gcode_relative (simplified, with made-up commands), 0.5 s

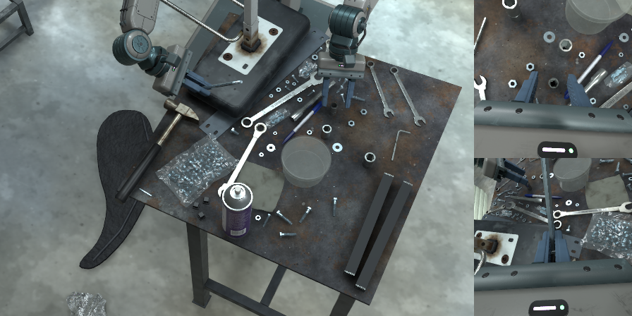R 666 139 146, -24 74 -62, 97 13 -22, 6. L 502 419 59, 50 21 -84, 38 -93 0, 46. Camera 1512 605 1671, -42 -19 -89, -44 90 2

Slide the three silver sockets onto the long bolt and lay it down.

T1 G91 G1 X0.0 Y0.0 Z0.0 A0.0 B0.0 C0.0 S0.0
T2 G91 G1 X0.2 Y-0.7 Z-20.1 A0.0 B0.1 C0.5 S35.2
